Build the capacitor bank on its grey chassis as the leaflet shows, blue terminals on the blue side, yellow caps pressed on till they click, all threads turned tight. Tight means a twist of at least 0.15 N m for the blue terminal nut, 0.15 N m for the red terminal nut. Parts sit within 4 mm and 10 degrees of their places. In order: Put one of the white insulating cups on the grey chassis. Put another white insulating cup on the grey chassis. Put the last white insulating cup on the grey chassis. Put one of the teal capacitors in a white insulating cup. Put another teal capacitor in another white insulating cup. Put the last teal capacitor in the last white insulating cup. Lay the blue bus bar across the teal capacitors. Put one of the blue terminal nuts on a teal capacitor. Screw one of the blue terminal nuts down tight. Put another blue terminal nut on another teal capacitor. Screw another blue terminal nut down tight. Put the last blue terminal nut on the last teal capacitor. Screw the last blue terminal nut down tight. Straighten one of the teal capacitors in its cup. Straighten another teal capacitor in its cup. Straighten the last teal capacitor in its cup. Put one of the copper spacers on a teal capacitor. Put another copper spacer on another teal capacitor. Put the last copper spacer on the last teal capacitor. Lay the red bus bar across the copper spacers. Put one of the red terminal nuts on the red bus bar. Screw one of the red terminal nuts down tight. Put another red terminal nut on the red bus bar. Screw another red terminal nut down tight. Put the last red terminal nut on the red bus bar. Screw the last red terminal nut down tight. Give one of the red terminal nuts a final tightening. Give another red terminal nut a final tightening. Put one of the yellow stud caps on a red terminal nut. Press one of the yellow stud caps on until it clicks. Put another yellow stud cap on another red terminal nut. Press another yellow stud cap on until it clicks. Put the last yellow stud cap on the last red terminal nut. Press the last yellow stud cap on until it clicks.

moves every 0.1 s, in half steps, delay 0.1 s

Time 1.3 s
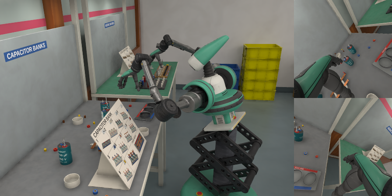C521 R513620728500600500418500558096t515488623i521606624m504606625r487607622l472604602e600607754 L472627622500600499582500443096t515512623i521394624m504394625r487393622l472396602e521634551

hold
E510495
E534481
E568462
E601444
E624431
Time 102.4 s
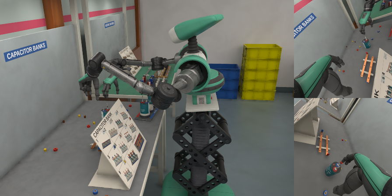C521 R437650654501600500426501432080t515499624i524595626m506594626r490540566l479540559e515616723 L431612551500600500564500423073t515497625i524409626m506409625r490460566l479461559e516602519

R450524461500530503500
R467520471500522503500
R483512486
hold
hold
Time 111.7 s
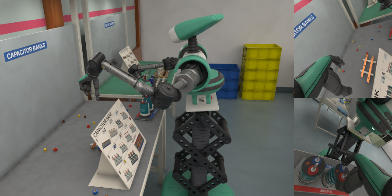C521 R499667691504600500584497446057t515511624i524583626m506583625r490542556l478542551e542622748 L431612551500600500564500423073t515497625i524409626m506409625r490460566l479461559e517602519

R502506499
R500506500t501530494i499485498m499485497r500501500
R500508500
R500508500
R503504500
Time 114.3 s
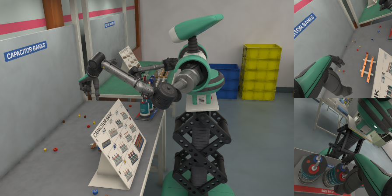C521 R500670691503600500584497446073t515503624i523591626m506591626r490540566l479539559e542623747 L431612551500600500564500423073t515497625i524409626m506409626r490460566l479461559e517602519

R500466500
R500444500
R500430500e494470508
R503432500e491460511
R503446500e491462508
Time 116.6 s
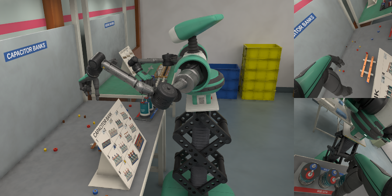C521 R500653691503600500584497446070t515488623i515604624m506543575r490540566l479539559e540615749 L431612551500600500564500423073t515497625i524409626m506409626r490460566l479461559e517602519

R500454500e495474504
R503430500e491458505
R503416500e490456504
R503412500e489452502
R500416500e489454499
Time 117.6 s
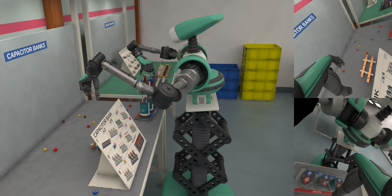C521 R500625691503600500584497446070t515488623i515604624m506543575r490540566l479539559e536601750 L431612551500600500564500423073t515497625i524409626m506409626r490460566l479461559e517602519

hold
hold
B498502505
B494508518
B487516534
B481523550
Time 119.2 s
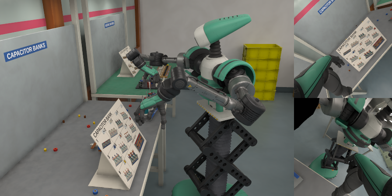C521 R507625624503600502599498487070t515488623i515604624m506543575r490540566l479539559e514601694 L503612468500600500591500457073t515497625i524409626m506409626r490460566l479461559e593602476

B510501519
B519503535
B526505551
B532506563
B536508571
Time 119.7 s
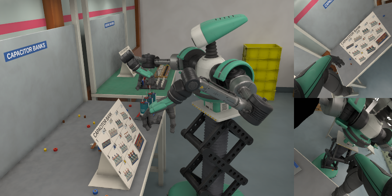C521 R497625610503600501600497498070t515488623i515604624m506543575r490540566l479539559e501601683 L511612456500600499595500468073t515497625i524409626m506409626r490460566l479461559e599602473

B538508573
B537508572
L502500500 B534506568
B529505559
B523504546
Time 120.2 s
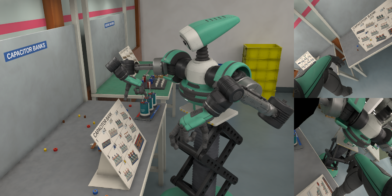C521 R481626571503600503597497525070t515488623i515604624m506543575r490540566l479539559e464601639 L537612426500600500600500494073t515497625i524409626m506409626r490460566l479461559e619602467

B515503530
hold
hold
hold
hold
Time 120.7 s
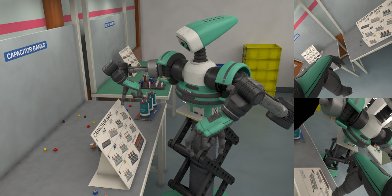C521 R480625564502600503595497530070t515488623i515604624m506543575r490540566l479539559e459601630 L543612422500600500600500500073t515497625i524409626m506409626r490460566l479461559e623602467

hold
hold
hold
hold
hold
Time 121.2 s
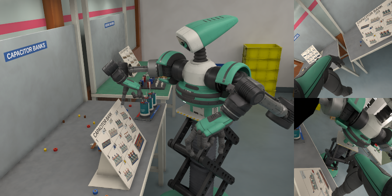C521 R480625564502600503595497530070t515488623i515604624m506543575r490540566l479539559e459601630 L543612421500600500600500500073t515497625i524409626m506409626r490460566l479461559e623602467

hold
hold
hold
hold
hold
hold
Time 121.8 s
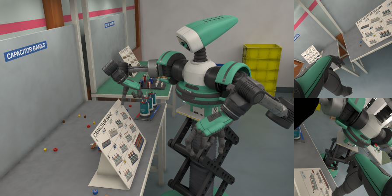C521 R480625564502600502595497530070t515488623i515604624m506543575r490540566l479539559e459601630 L543612422500600500600500500073t515497625i524409626m506409625r490460566l479461559e623602467

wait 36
R493476503500504500500t500509501i500496501
R483448507500508500500t500515501i500490501
R472420512500512502500t500514499i500488501e500452510
R463408514500514502500t500512493i500491498e505418519
R457402515500516502500t501512485i500491490e512396524 Le500500500
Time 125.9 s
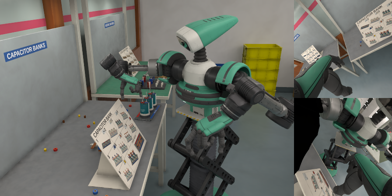C521 R477616565502600502597497525051t515502624i515593626m506543575r490540566l479539559e459597631 L543612422500600500600500500073t515497625i524409626m506409626r490460566l479461559e623602467

R453406517500516500500t501510485i500489483e523384522
R450418518500514500500t501509490i501490485e533384521
R447426518500512502500t501511496i501490492e542386515
R444440519500512502500t500508498i501490498e550390504
R440454521500512502500t500503499i501495499e558392493
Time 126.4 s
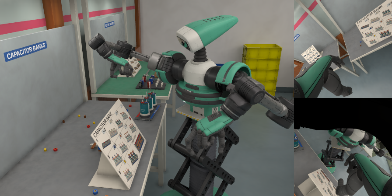C521 R465594569502600502599498513024t517520607i516576608m506543575r490540566l479539559e465569636 L543612422500600500600500500073t515497625i524409626m506409626r490460566l479461559e623602467

R435468524500512502500i501495500e562398480
R431494525499514504500i500496500e538440480
R431526527501514504500t500501500i500497500e501496492
R435564524502514502500t501504500e470544511
R446590520500516500500e459568526
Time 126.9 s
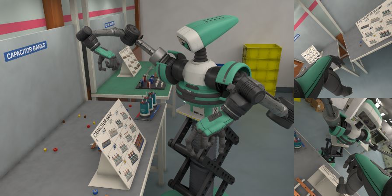C521 R447591576501600501600499501016t517524606i517567608m506543575r490540566l479539559e473554634 L543612422500600500600500500073t515497625i524409626m506409626r490460566l479461559e623602467

R461604514500516502500t501504499i501495498m500500499r500500499l500500499e462576534
R474608510500516502500t500502500i500499500r500500501l501500500e466578533
R481608505500516502500t500503499i501497499r500500499e475576532
R485610506498516502500t500500501i500502501r500500501l500500501e477576529
R487612506498512502500m500500501e484572526
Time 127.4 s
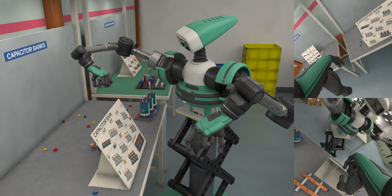C521 R439615578500600501599500488010t517529606i518564607m506543574r490540566l479539559e466569640 L543612422500600500600500500073t515497625i524409626m506409625r490460566l479461559e623602467

R489610504i499502501e488554512
R491610503500504500500t500499500e491538503
R494610501500502500500e490540498
R496610501e491542492
R496612501
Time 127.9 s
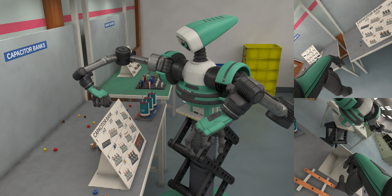C521 R436646579500600500598500482012t517528606i517566608m506543575r490540566l478539560e462586642 L543612422500600500600500500073t515497625i524409626m506409626r490460566l479461559e623602467

R496610501
R498608502
R500594500
R500578498
R500566500
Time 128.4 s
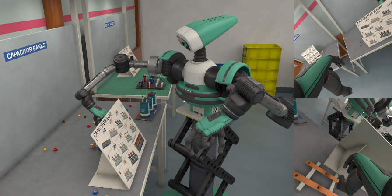C521 R436673579500600500598500482012t517528606i517566608m506543575r490540566l478539560e460595637 L543612422500600500600500500073t515497625i524409626m506409626r490460566l479461559e623602467

R500562500
R498544500
R500520500
hold
hold
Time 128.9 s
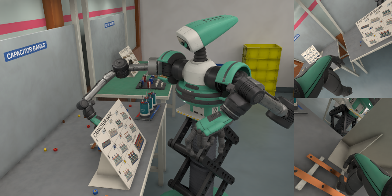C521 R435684579500600500598500482012t517528606i517566608m506543575r490540566l479539560e459599635 L543612422500600500600500500073t515497625i524409626m506409626r490460566l479461559e623602467

R503514505
R507530507
R507540507
R501540504
R500538502
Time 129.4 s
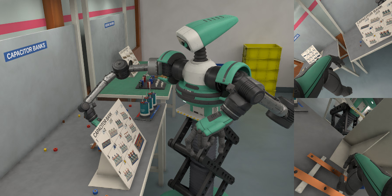C521 R437689580500600500598500482012t517528606i517566608m506543575r490540566l478539560e460601635 L543612422500600500600500500073t515497625i524409626m506409625r490460566l479461559e623602467

R500532500
R502518500
hold
hold
Rt500503500i500497500
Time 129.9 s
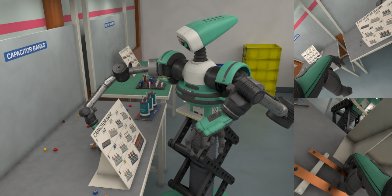C521 R437696581500600500598500482012t517528606i517566608m506543575r490540566l478539560e459605633 L543612422500600500600500500073t515497625i524409626m506409626r490460566l479461559e623602467

Rt500505500i501495500
Ri501495500
Rt500503500i501495500
R500500500i500495500
Ri500495500
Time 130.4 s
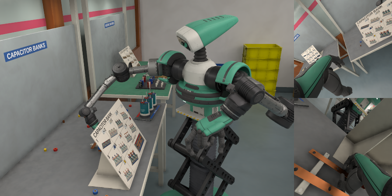C521 R437696581500600500598500482004t517533607i518560608m506543575r490540566l478539560e460605633 L543612422500600500600500500073t515497625i524409626m506409626r490460566l479461559e623602467

Rt500500498i500498498m500500499r500500499l500500499
Rt501502498i501497497m500500497r500500497l500500498
Rl501500497
Rt500505498i501494498m500500497r500500497
Rt500505498m500500497r500500497l501500498
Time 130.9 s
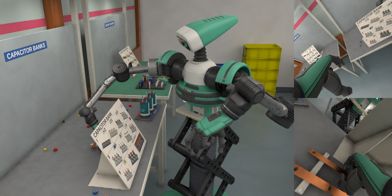C521 R437696581500600500598500482003t518533606i518559608m506543572r490540564l479539557e459605633 L543612422500600500600500500073t515497625i524409626m506409626r490460566l479461559e623602467

Ri501492497m500500497r500500497l500500498
Rt500506497m500500497r500500497l500500498
hold
Rt501508496i502491495m500500497r500501497l500501498
R500500500
R500496502m500500497l500501498
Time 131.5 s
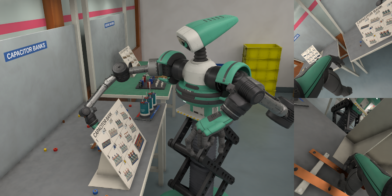C521 R437695581500600500598500482003t518533607i518559608m506543566r490541559l479540554e459605633 L543612422500600500600500500073t515497625i524409626m506409626r490460566l479461559e623602467

R502490502t500508496m500501498r499501498l500501498
R502484502
R500480500
R500480500m500501499r500502499l500501499
R500480500
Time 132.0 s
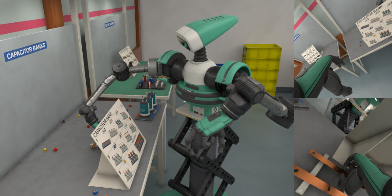C521 R437693581500600500598500482004t518533607i519559608m506544564r490542556l478541551e460603634 L543612422500600500600500500073t515497625i524409626m506409626r490460566l479461559e623602467

R500486500
R500492500
hold
hold
R502476500e499484506
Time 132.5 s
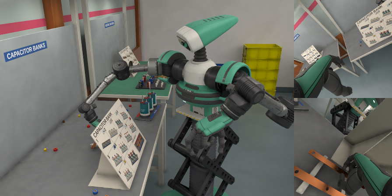C521 R437690581500600500598500482004t518533607i519559608m506545563r490543556l478542551e460602635 L543612422500600500600500500073t515497625i524409626m506409626r490460566l479461559e623602467

R502450500e501472516
R500422500e504466525
R500406502e506466527
R500396500e508464528
R502394500e508468526
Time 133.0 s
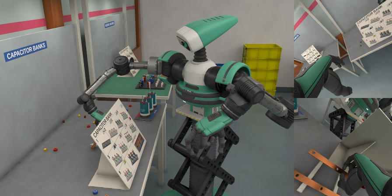C521 R437671581499600500598501482004t518533607i519559608m506545563r490543556l478542551e461594641 L543612422500600500600500500073t515497625i524409626m506409626r490460566l479461559e623602467

R502394500e509468522
R500394500
R500394500
R502396500
R502398500
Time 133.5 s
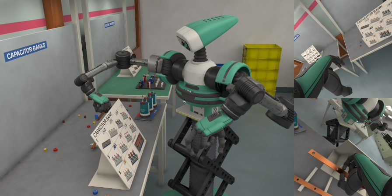C521 R437647581500600500598500482004t518533607i519559608m506545563r490543556l478542551e462588645 L543612422500600500600500500073t515497625i524409626m506409626r490460566l479461559e623602467

R500406502e506472501
R500424502e503476496
R500444500e503482496
R502472500e501490496
hold
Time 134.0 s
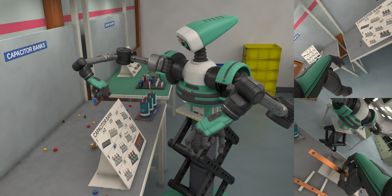C521 R437627581500600500598500482004t518533607i519559608m506545563r490543556l478542551e463582645 L543612422500600500600500500073t515497625i524409626m506409626r490460566l479461559e623602467

R500498500
hold
B500500499
B497500492
B492500477
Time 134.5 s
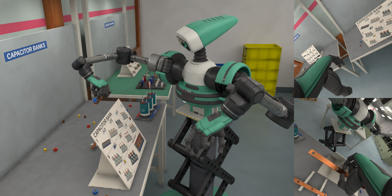C521 R437627582500600500598500481004t518533607i519559608m506545563r490543556l478542551e464582646 L542612422500600500600500499073t515497625i524409626m506409626r490460566l479461559e622602467

B485500460
R503498506 B480500445
B476500435
B474500428
B473501426
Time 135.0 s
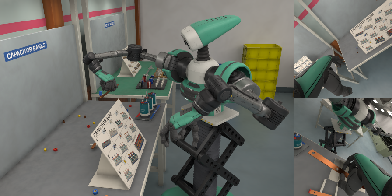C521 R447627615500600500593500462004t518533607i519559608m506545563r490543556l478542551e486582672 L519612438500600500598500480073t515497625i524409626m506409626r490460566l479461559e606602466

B474501428
B477501434
B481500445
B485500460
B491500477
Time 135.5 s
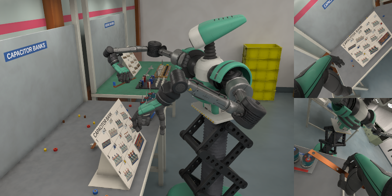C521 R465627648500600500583500444004t518533607i519559608m506545563r490543556l478542551e515582696 L498612460500600499591500459073t515497625i524409626m506409626r490460566l479461559e589602469

B498499488
B505496486
B510490471
B515485454
B518480441
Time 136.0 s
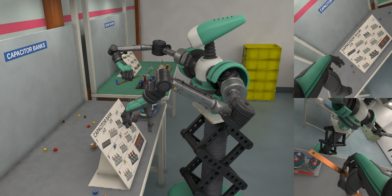C521 R467627661500600501577501436004t518533607i519559608m506545563r490543556l478542551e521582705 L483612470500600500587500451073t515497625i524409626m506409626r490460566l479461559e574602472

B521477432
B522475427
B523475426
B521477430
B519480438
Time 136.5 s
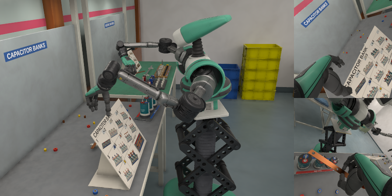C521 R472627697500600500561500421004t518533607i519559608m506545563r490543556l478542551e533582725 L445612508500600500574500433073t515497625i524409626m506409626r490460566l479461559e539602486

B515484451
B511489467
B505495484
hold
hold
